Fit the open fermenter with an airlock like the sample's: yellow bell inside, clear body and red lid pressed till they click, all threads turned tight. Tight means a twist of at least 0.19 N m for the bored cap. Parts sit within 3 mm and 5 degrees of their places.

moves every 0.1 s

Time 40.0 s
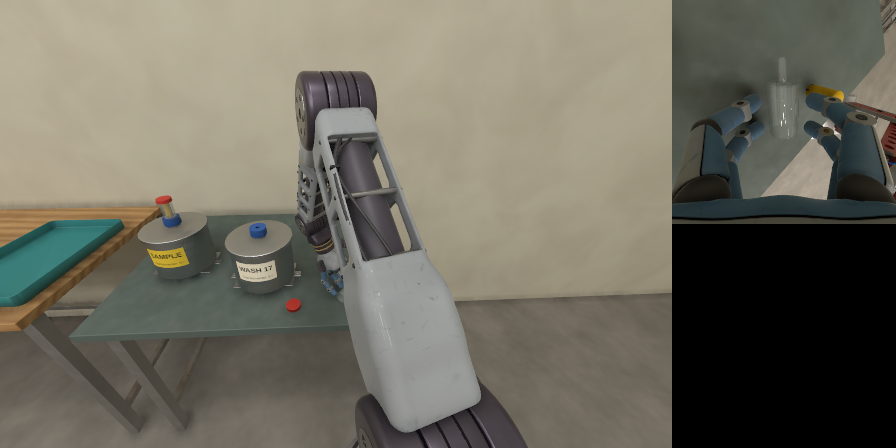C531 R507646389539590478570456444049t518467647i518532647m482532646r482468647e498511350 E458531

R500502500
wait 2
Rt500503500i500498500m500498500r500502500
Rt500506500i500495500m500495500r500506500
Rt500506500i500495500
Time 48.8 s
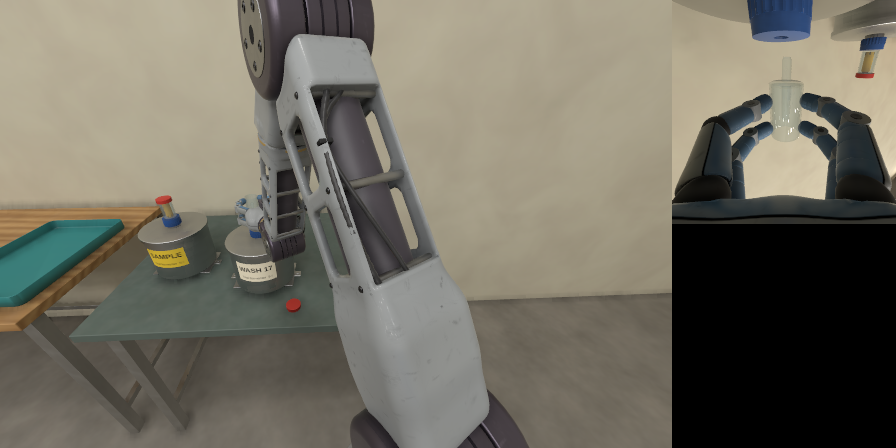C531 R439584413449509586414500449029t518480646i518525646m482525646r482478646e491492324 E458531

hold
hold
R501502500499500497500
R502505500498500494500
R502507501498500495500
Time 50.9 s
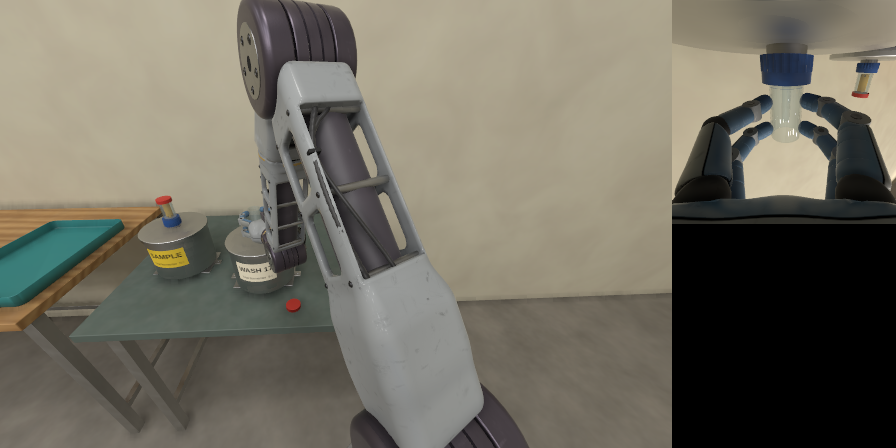C531 R440594413449512585414503449029t518480646i518525646m482525646r482478646e488497330 E458531

R500498501
R499497501
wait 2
R500499501t500514495i500478493m500478493r500522492
Rt500502499i500496499m500496499r500504499
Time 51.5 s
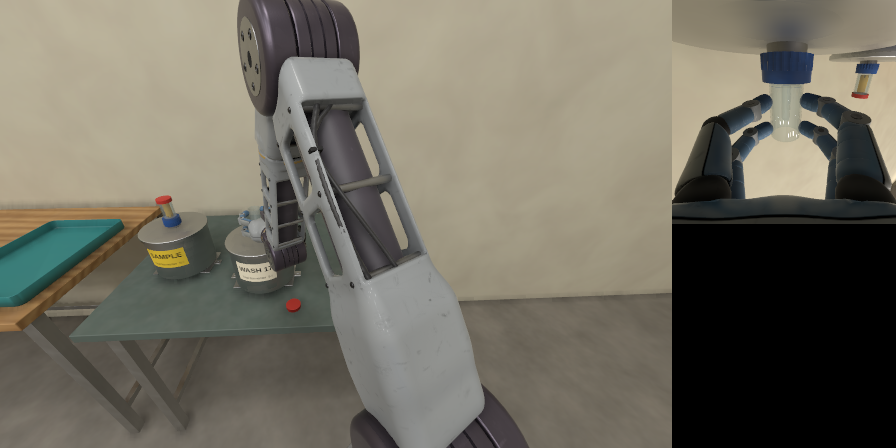C531 R440593413450513585414504449031t518480646i518526646m482526646r482478646e489496329 E458531

Rt500499500i500501500m500501500r500499500
R499498501
R499497501t500499500
R499494501i500500499m500500499r500499500
R500483500502500501500t500496500i500503500m500503500r500497500
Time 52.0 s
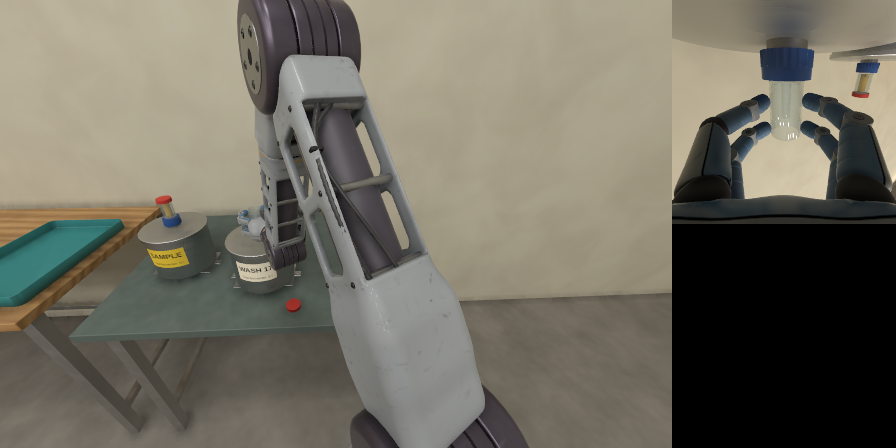C531 R440592413450513585414504449035t518477646i518528646m482528646r482476646e489495328 E458531

R502471499503501503500t500490500i500508500m500508500r500491500
R513463498500506503500t500487500i500511500m500511500r500488500
R526464498495512503500t500487500i500512500m500511500r500488500
R544479495486519503500t500489500i500512500m500511500r500489500
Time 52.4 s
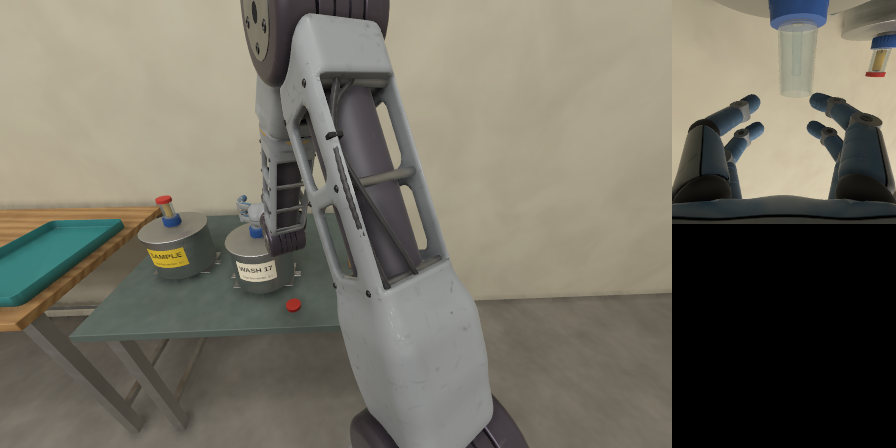C531 R445579413456512589410500456058t518464646i518538646m482538646r482465646e495487318 E458531

R555500494477524504500t500490500i500511500m500510500r500489500
R556513491472526507500i500506500
R551520491471525511500i500502500m500503500
R545522490471524515500i500499500m500500501
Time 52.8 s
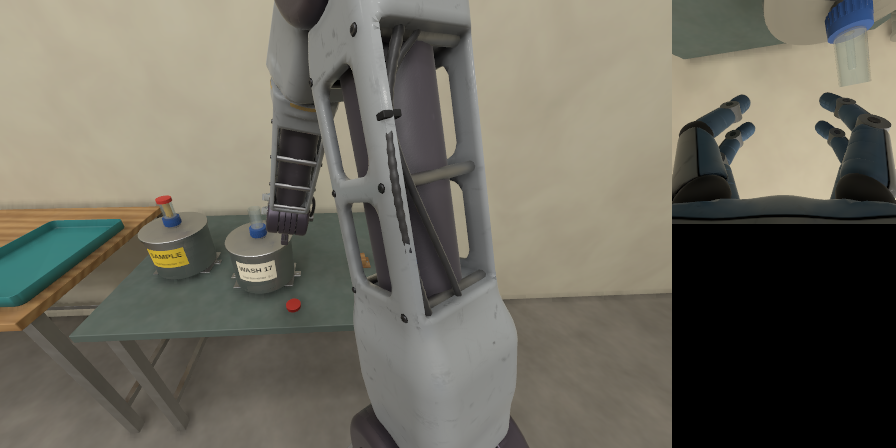C531 R467582410484541590402481491077t518455646i518547646m482547646r482455646e504479305 E458531

R541523490471523518500m500499500
R536522490473522521500m500499500
R534523490475521523500
R533522490477521525500
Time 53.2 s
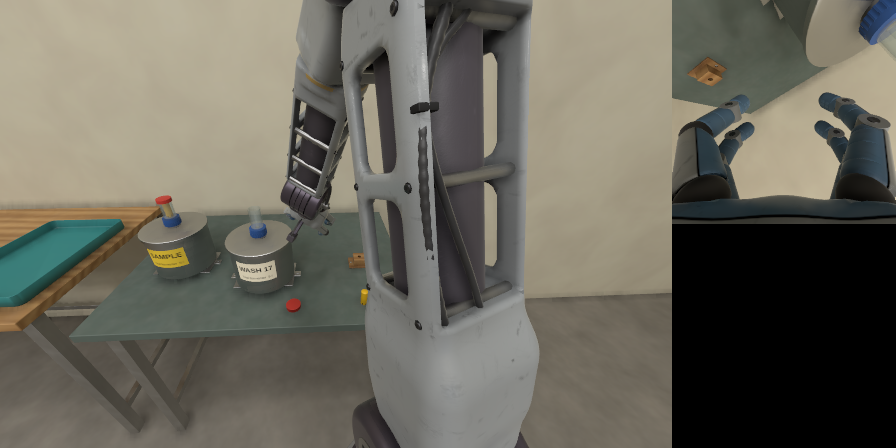C531 R483592405493569572415458532076t518455646i518547646m482546646r482454646e511477301 E458531

R532522490478521526500
R530523490479521525500
R529524489479521523500
R528524488479521523500
